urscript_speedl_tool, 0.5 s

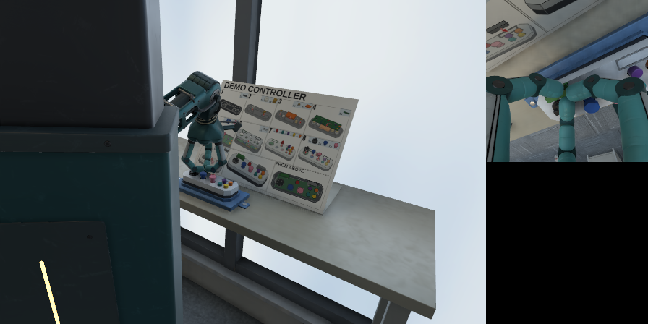R -82 330 710, 0 100 0, -2 0 -100, 7, tips 0 -14 137, 7 4 134, -12 7 136. Base. Camera 376, 2 38 92, 100 -6 0

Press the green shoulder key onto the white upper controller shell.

speedl(in_tool([-0.001, -0.002, -0.026, 0.00, 0.00, 0.00]), a=5)
rq_move(225)
set_thumb([0.000, -0.020, 0.005])
set_index([0.019, 0.010, 0.004])
set_middle([-0.021, 0.013, 0.007])
set_base([0.000, 0.000, 0.000])
